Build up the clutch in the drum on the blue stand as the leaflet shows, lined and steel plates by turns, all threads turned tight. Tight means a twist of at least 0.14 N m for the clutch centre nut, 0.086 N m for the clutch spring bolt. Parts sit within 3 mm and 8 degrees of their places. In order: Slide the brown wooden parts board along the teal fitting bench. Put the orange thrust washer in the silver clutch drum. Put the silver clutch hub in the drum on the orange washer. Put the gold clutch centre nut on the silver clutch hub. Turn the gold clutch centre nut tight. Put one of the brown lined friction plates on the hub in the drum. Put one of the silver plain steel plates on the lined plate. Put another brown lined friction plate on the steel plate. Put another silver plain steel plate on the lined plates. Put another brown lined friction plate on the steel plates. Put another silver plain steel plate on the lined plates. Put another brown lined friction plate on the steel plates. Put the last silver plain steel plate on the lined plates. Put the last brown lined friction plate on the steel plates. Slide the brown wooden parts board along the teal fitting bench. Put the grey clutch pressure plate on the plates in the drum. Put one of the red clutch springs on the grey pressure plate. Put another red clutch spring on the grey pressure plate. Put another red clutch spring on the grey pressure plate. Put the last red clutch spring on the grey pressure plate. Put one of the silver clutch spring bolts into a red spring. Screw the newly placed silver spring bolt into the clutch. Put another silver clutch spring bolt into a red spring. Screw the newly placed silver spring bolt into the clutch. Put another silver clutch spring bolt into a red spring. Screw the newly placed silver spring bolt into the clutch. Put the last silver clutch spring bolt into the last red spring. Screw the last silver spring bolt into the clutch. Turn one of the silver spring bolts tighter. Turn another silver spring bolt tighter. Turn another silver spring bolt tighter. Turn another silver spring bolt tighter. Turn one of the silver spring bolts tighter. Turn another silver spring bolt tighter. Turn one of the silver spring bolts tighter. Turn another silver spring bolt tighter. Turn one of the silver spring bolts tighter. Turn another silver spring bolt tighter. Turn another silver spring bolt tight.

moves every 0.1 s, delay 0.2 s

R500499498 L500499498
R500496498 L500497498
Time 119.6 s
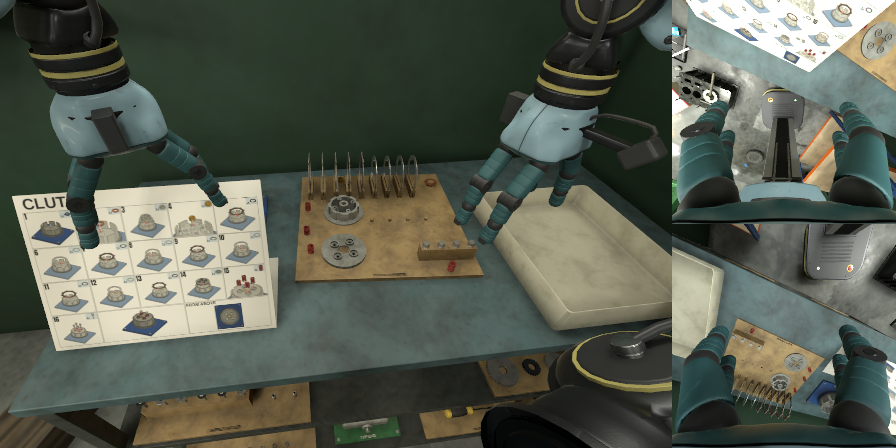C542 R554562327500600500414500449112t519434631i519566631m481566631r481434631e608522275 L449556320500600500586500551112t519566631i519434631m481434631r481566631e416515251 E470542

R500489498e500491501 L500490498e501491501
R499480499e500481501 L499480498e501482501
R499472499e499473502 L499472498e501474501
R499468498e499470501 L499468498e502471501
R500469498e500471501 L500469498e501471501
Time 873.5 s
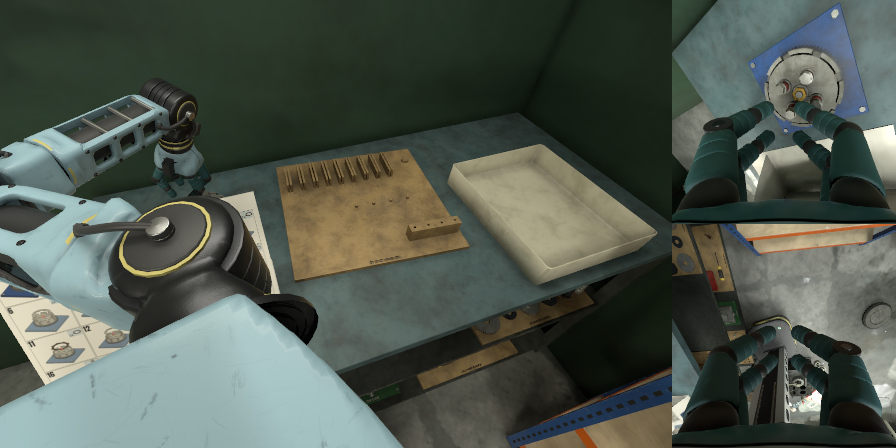C549 R616591227500600500525500403015t519484631i519515631m481516631r481484631e597549153 L415619382476596511597525497020t519518631i519482631m481482631r481518631e407560303 E558549

L504500501512460487500e501517492
L504499501511460486500e501517492
L504499501510460486500e502518492
L504499501510460485500e502518492
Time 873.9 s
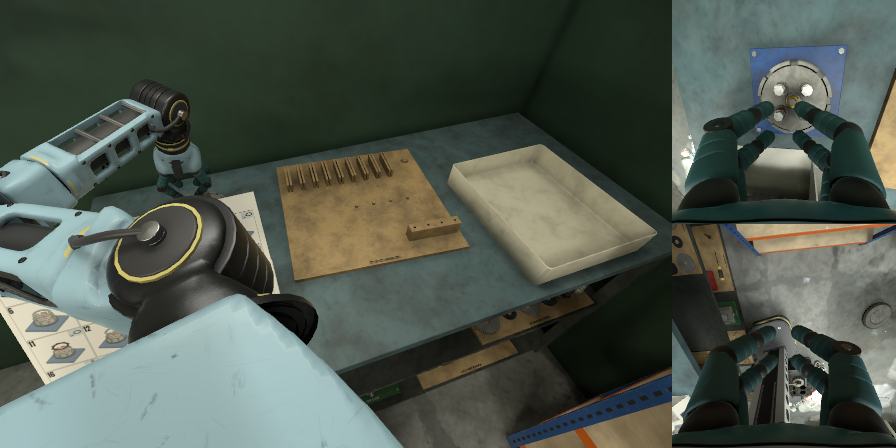C549 R616591227500600500525500403015t519484631i519515631m481516631r481484631e597549153 L417620383483597515591509541020t519518631i519482631m481482631r481518631e408565300 E558549

L505499501509460485500e503518492
L505500501508461485500e503518492
L505500501507461484500e504518493
L504500501507461484500
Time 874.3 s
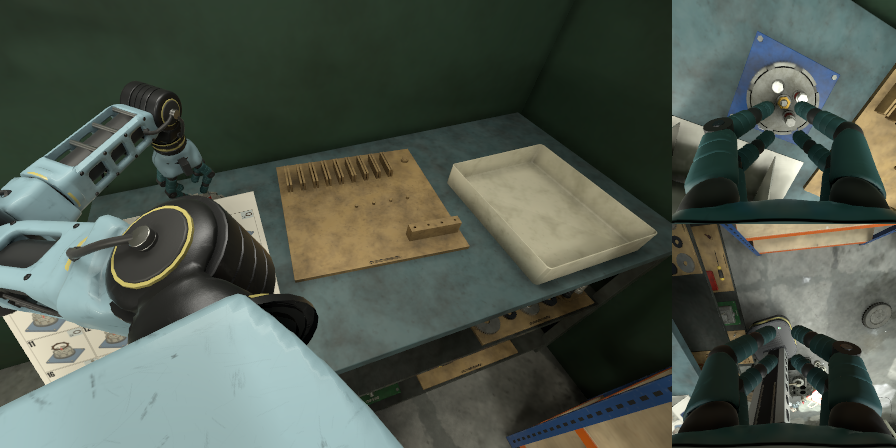C549 R616591227500600500525500403015t519484631i519515631m481516631r481484631e597549153 L419619384491598520566491575020t519518631i519482631m481482631r481518631e408570298 E558549

L504500501506460483500e500504493
L504501501505460483500e495489492
L504502501504460482500e492476493
L504502500503461482500e491469494
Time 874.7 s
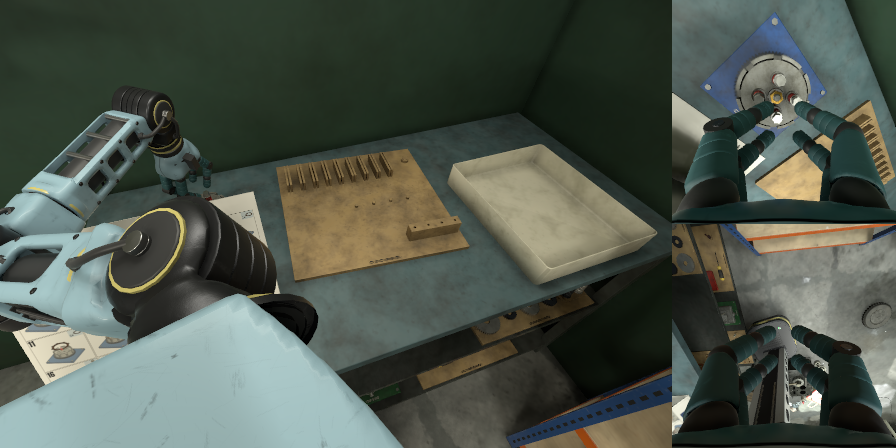C549 R616591227500600500525500403015t519484631i519515631m481516631r481484631e597549153 L420620384499597524526477594020t519518631i519482631m481482631r481518631e409573296 E558549

L504503500502461481500e492468494
L504503500502461481500e494471497
L504504501501461480500e495472496
L504505501500461480500e497477498
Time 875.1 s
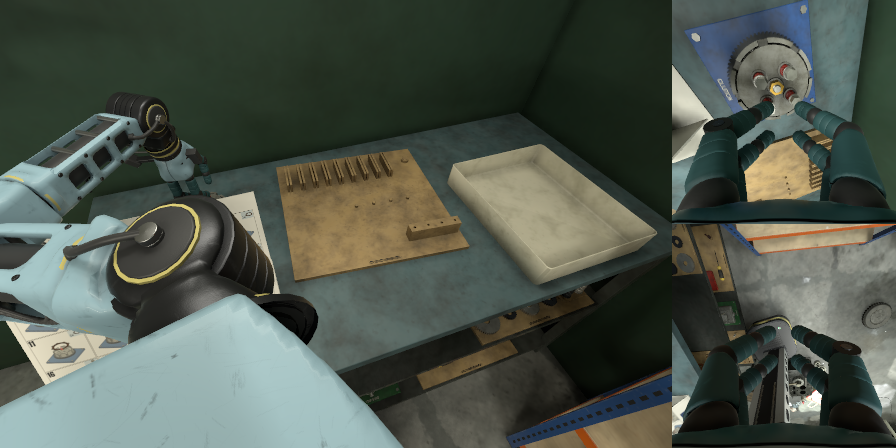C549 R616591227500600500525500403015t519484631i519515631m481516631r481484631e597549154 L422621385507596528481473594020t519518631i519482631m481482631r481518631e406563294 E558549

L504506501499461479500e498481499
L504506501498462479500e499485500
L504507501498462478500e499487500
L504508501497464479500e499489498
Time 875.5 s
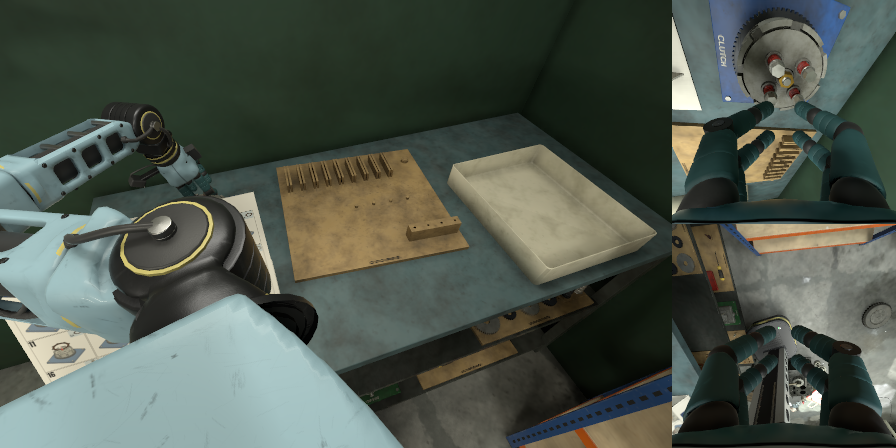C549 R616592227500600500525500403015t519484631i519515631m481516631r481484631e597549154 L424623386515593532439483578020t519518631i519482631m481482631r481518631e405557293 E558549

L503514500498472484500e500492503
L502520500498482489500e500492506
L500517499
L500511499
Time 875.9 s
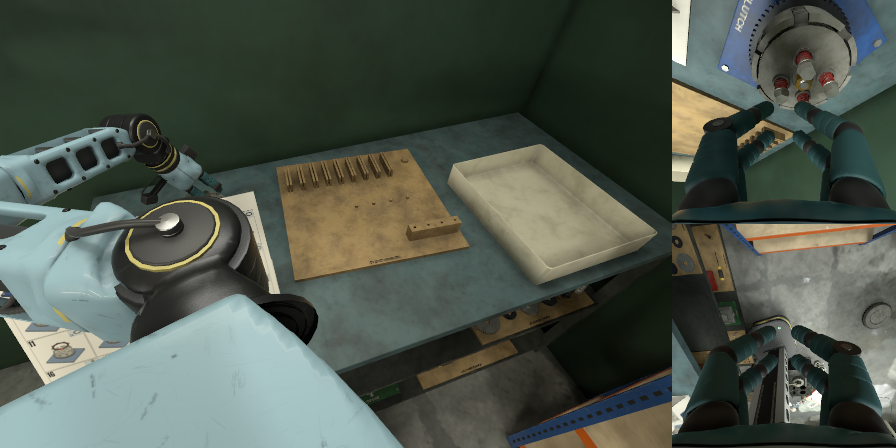C549 R616591227500600500525500403015t519484631i519515631m481516631r481484631e597549154 L425627386521591536416498554020t519518631i519482631m481482631r481518631e405554294 E558549

L499504499
hold
hold
hold
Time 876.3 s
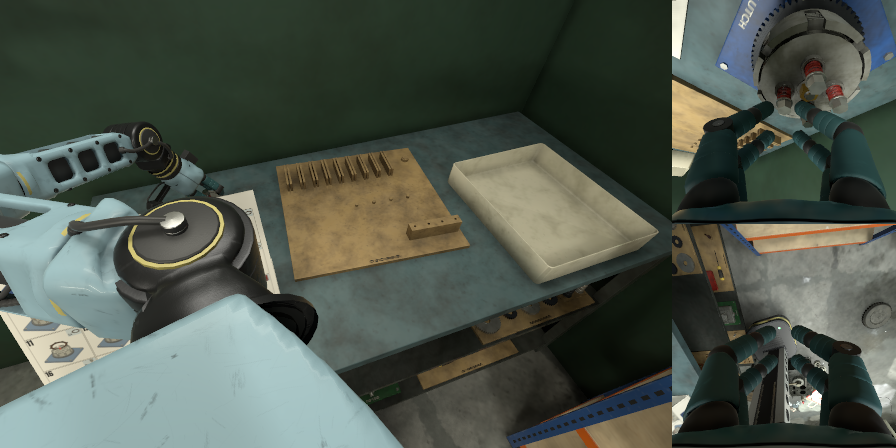C549 R616590227500600500525500403015t519484631i519515631m481516631r481484631e597548154 L425628386522591536414500551020t519518631i519482631m481482631r481518631e405552295 E558549

L500500499501503500500t500496500i500505500m500504500r500496500
L500499499501506500500e499499502
Li500505500r500496500
L500499499500504500500t499496500i500505500m500504500r500496500
Lt499496500i500500499m500504500r500496500
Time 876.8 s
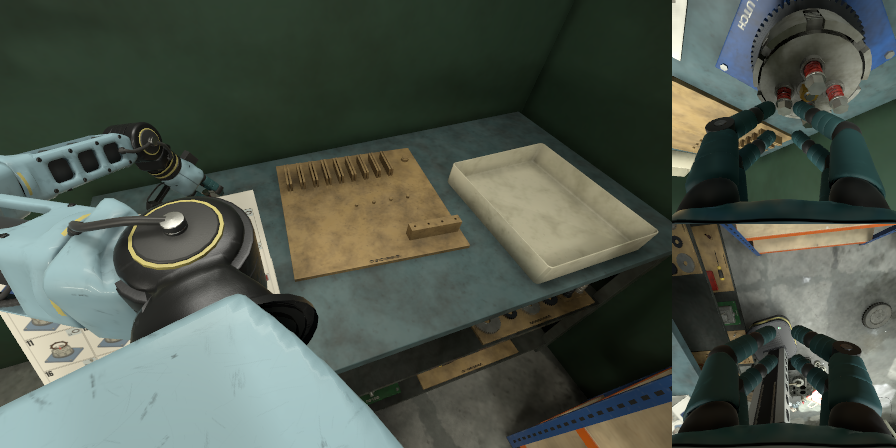C549 R616590227500600500525500403015t519484631i519515631m481516631r481484631e597548154 L425629386523590536416500555013t519515631i519485631m481485631r481515631e405552295 E558549

Li500499500r500496501
Lt500502500m500504500r500496500
Lm500504500r500495500
Lr500495500
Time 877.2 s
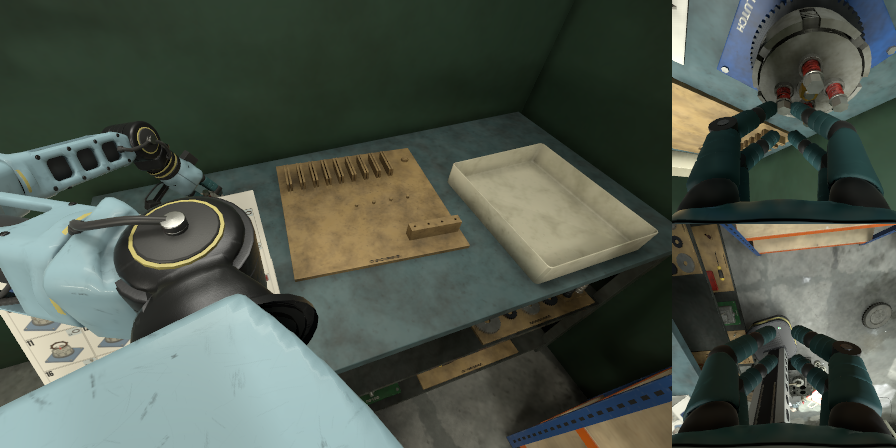C549 R616590227500600500525500403015t519484631i519515631m481516631r481484631e597548154 L425629386524591535417500556011t518513631i519485631m481488631r481511631e405552295 E558549

Li500501500m500504500r500495500
Lm500504500r500496500
Lm500504500
Lt500495498i500508497m500506497r500492496
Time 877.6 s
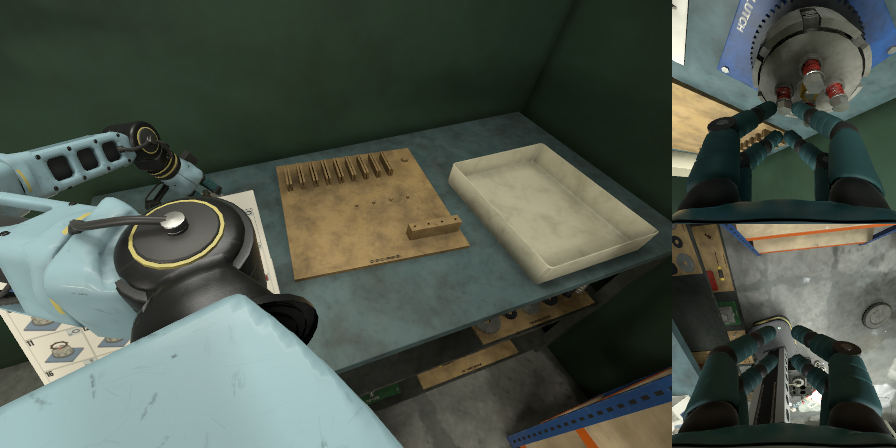C549 R616590227500600500525500403015t519484631i519515631m481516631r481484631e597548154 L425629386524591535417500556014t518515631i519485631m481492631r481506632e405552295 E558549

Lt500486494i500522490m500520489r500479488
Lt500482492i500528485m500526484r500473482
Li500527485m500526483r500473482
Lt500483492m500526483r500473482
Li500528484m500527482r500472481
Lt500482491i500529483m500528481r500471480
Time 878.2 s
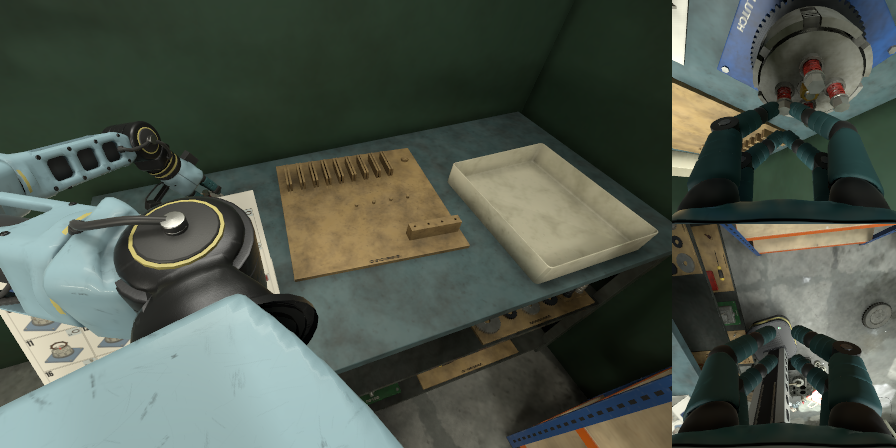C549 R616590227500600500525500403015t519484631i519515631m481516631r481484631e597548154 L425629386524591535417500556007t518512629i519489630m481494630r481504630e405552295 E558549

Li500530482m500529480r500470479
Lt500481490i500531480m500530479r500469477
L500499499500501500500t500480490i500532480m500531478r500468477
Re500500501 L500499498500506500500t500480489i500532479m500531477r500468476e500496503
L500499498500511500500
L500499498500515500500e501499505
L500499498500516501500
L500499498500512500500
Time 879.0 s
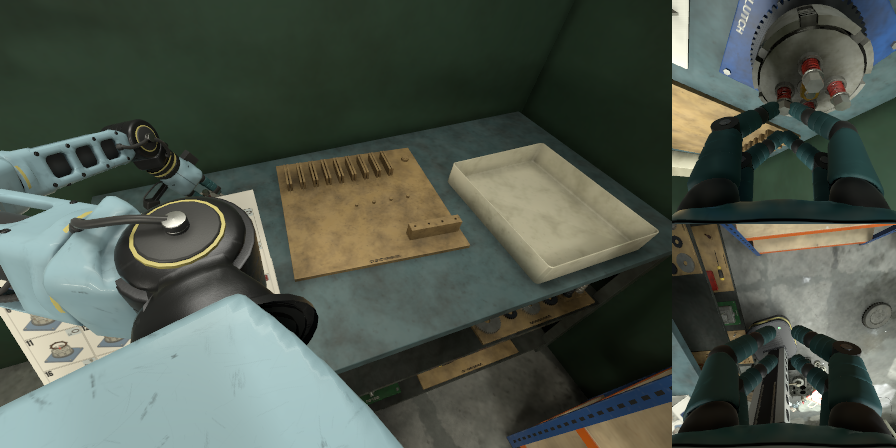C549 R615590227500600500525500403015t519484631i519515631m481516631r481484631e597548154 L425628386527591533422500563006t518511629i519489630m481494630r481504630e406552296 E558549

hold
hold
hold
hold
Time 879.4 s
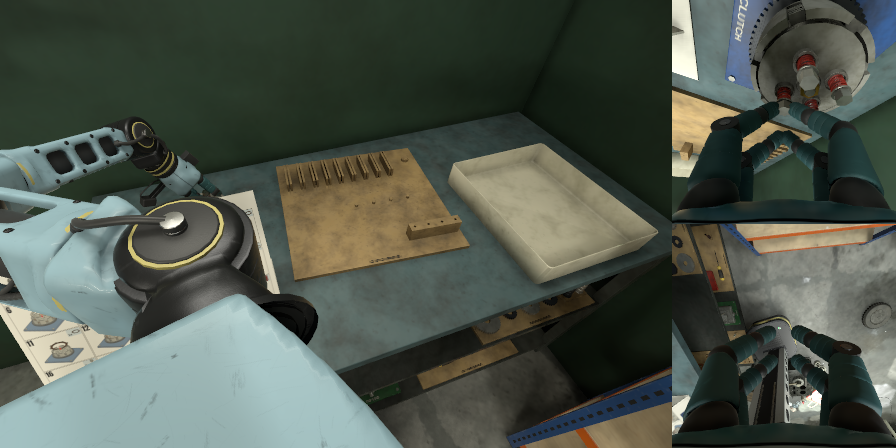C549 R616590227500600500525500403015t519484631i519515631m481516631r481484631e597548153 L426629386530591530429501571006t519511629i519489630m481494630r481504630e406553297 E558549

hold
L500499498501508501500
L500499497501516501500
L501499497500522500500
L500499497500524500500
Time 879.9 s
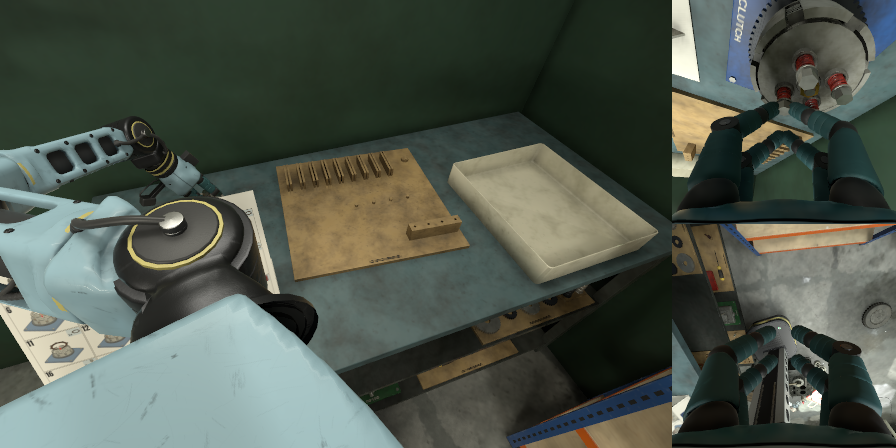C549 R615590227500600500525500403015t519484631i519515631m481516631r481484631e597548154 L426629386532591528434500575006t519511629i519489630m481494630r481504630e406553298 E558549

L500499497500518500500
hold
hold
hold
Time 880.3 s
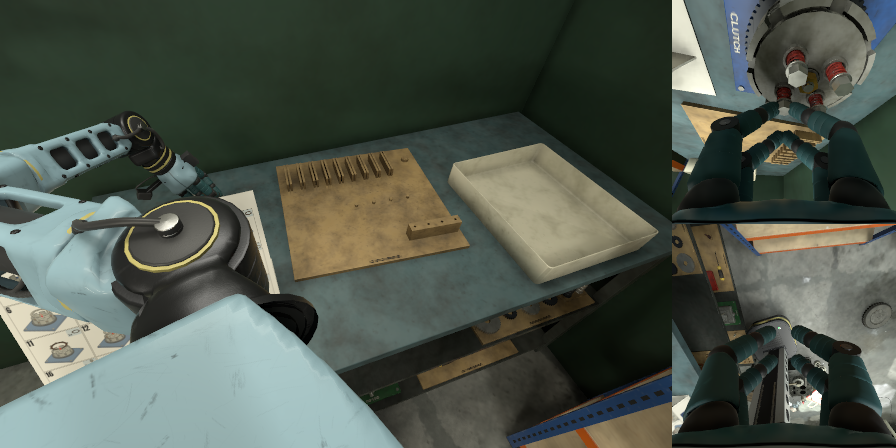C549 R615590227500600500525500403015t519484631i519515631m481516631r481484631e597548153 L426629385537591521450500587006t519511629i519489630m481494630r481504630e406555300 E558549

hold
hold
L500499498500508500500
L500499498500516500500
L500499497500522500500
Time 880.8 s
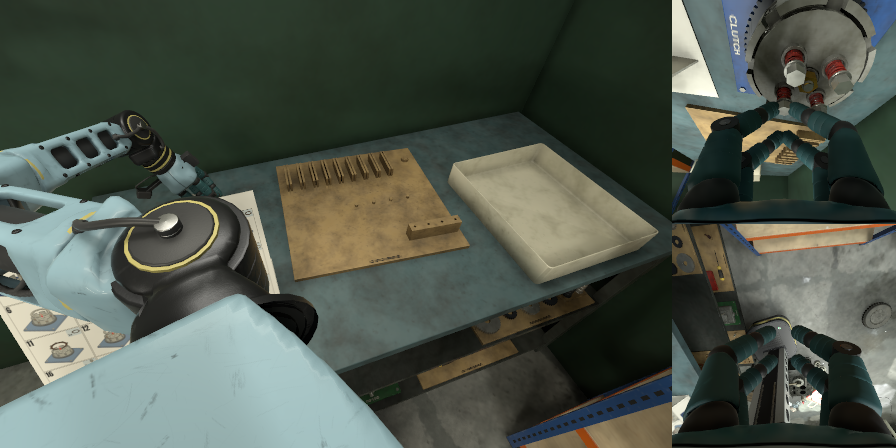C549 R615590227500600500525500403015t519484631i519515631m481516631r481484631e597548153 L426629385537591520453500588006t519511629i519489630m481494630r481504630e406555301 E558549

L500499497501523500500
L500499497501518500500t500480490i500533478
L499499498
Le501504502
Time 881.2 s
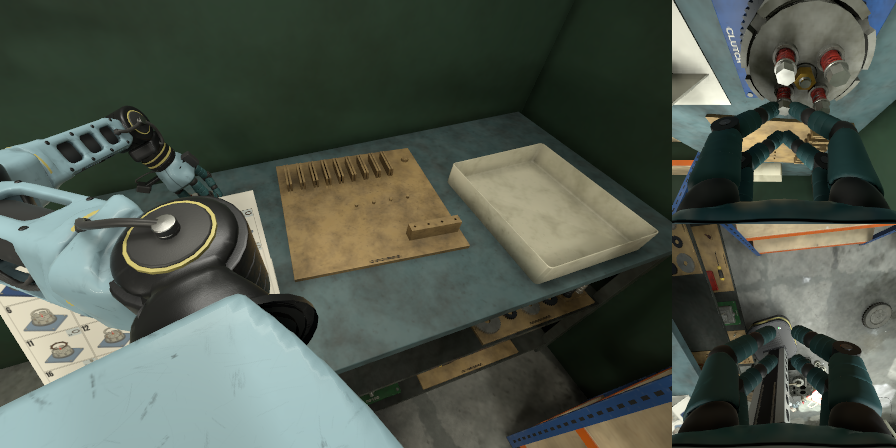C549 R615590227500600500525500403015t519484631i519515631m481516631r481484631e597548153 L427629384541590511473500596006t519511629i519489630m481494630r481504630e408557304 E558549

hold
hold
hold
L499499498500504500500
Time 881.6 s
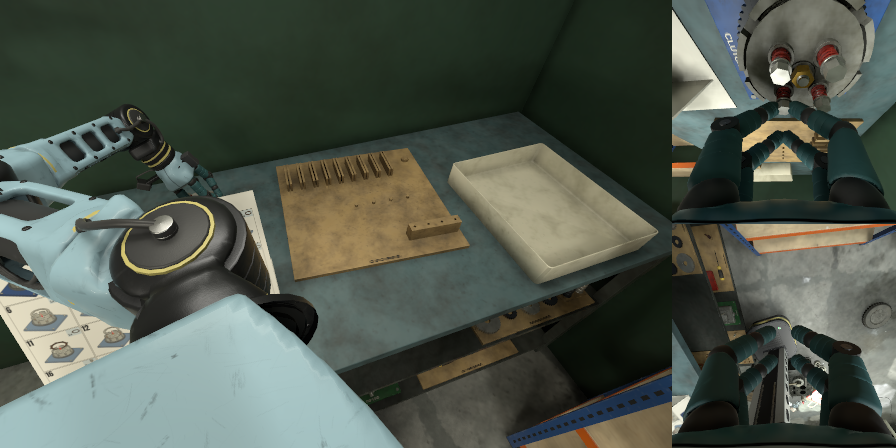C549 R615590227500600500525500403015t519484631i519515631m481516631r481484631e597548154 L427629384542590510477500597007t520511629i519488631m481494630r481504630e408558305 E558549

L499499498500508500500
hold
hold
Lt498481491i501534477
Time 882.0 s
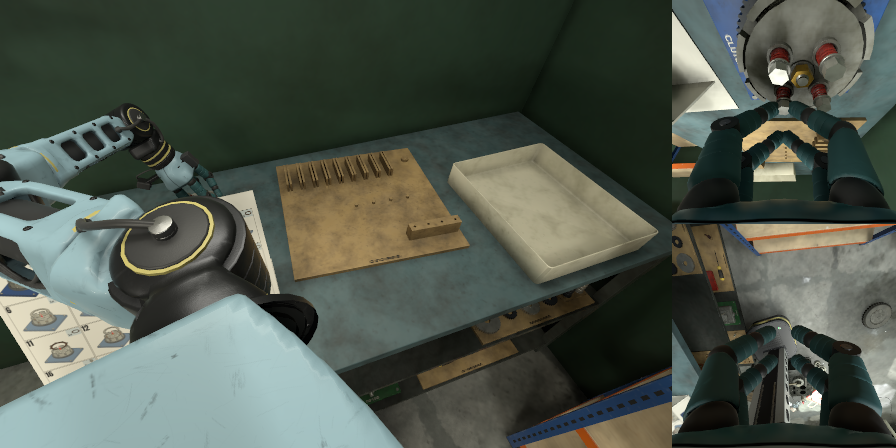C549 R615590227500600500525500403015t519484631i519515631m481516631r481484631e597548153 L427629384542590507483500598007t520511629i519488631m481494630r481504630e408558306 E558549

Li501534477
Li502534477
Li502534476
Lt499485493i501527484m500525484r500474483
Lt500495498i501510496m500509496r500491496
L499498499500501501500t500501500i500499500m500499500r500501500
Lt500503500i500497500m500497500r500503500
Lt500505500i500495499m500495499r500505499
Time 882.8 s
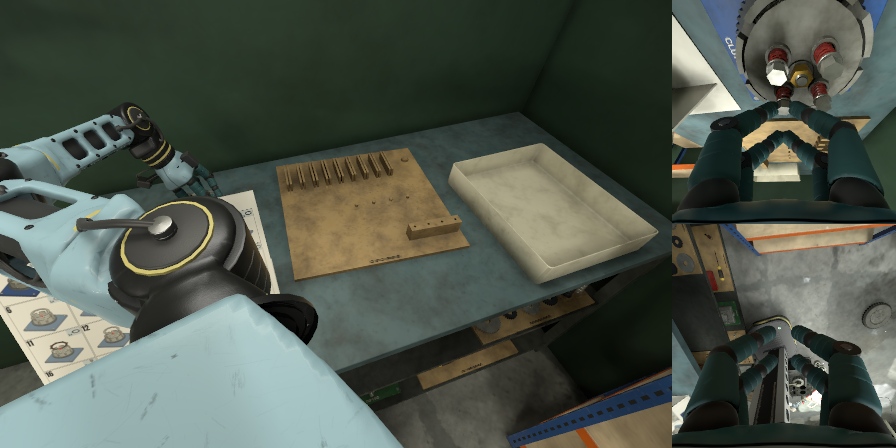C549 R615590227500600500525500403015t519484631i519515631m481516631r481484631e597548153 L427629384542591507483500599009t520512629i519487631m481493631r481505631e408558306 E558549

L500499499t499508501i500495500m500491500r500511500
L500498499t499506501m500491500r500511500
L500489499500499500500t499501501i500498500m500493501
L499480500499496501500t499499501m500496501
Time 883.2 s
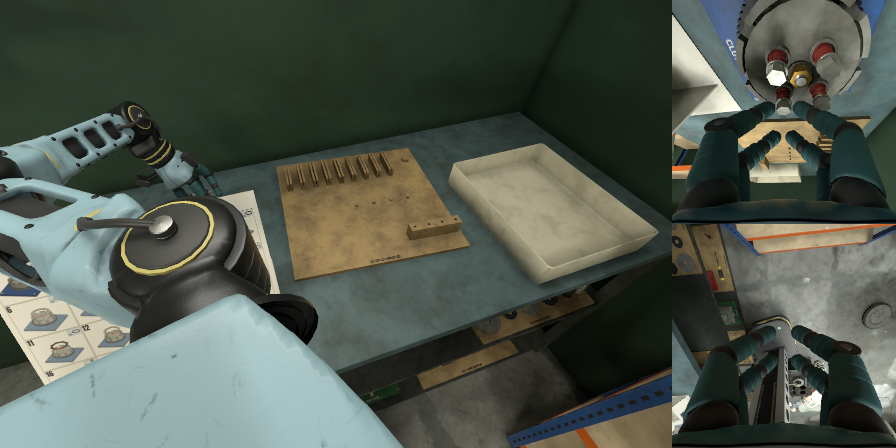C549 R616590227500600500525500403015t519484631i519515631m481516631r481484631e597548154 L427628384541591507484500599021t519519630i519482631m481486630r481514631e408558306 E558549

L498479503498486503500
L497483506497476505500e497485494
L496490508497469505500m500499500e497487493
L495496508497465505500
